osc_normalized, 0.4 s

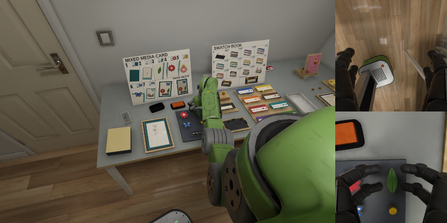R 572 -484 840, 23 -7 -97, -30 -96 0, 30, tips 18 -23 131, 18 23 130, -18 23 130, -18 -23 131. L 363 510 986, 8 3 -100, 93 -37 6, 126, tips 18 74 147, 18 -74 147, -18 -74 147, -18 74 147. Base. Head -27 51. Camera 101 -35 1583, 56 -29 -78, -45 -89 0

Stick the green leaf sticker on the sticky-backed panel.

[-0.003, -0.005, -0.087, 0.000, 0.002, 0.014, 0.71, 0.000, 0.037, 0.000, 0.000, -0.035, -0.001, 0.000, -0.033, 0.000, 0.000, 0.030, -0.001, 0.000, 0.000, 0.000, 0.000, 0.000, 0.000, -1.00, 0.000, 0.000, 0.000, 0.000, 0.000, 0.000, 0.000, 0.000, 0.000, 0.000, 0.000, 0.000, 0.000, 0.000, 0.000, 0.000, 0.000]
